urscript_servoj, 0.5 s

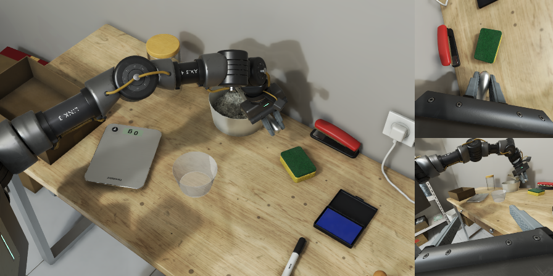R joints 44 38 -39 113 -47 24 -122, 460 -49 1006, -7 99 -7, 100 8 4, 110. L joints 106 27 -140 36 -43 41 -134, 767 461 963, 38 -12 -92, -89 -31 -33, 22. Torso joints 669. Camera 470 -540 2080, 7 66 -75, 99 -12 -1
servoj([0.7627, 0.6683, -0.6827, 1.9801, -0.8211, 0.4135, -2.1268]) # right
rq_move(0) # right
servoj([1.8477, 0.4766, -2.4434, 0.6292, -0.7531, 0.7240, -2.3316]) # left
rq_move(205) # left
set_torso([0.669])

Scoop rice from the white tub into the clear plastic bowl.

servoj([0.7626, 0.6693, -0.6814, 1.9829, -0.8207, 0.4129, -2.1249]) # right
servoj([1.8695, 0.5150, -2.3204, 0.7421, -0.8530, 0.5819, -2.3500]) # left
rq_move(255) # left
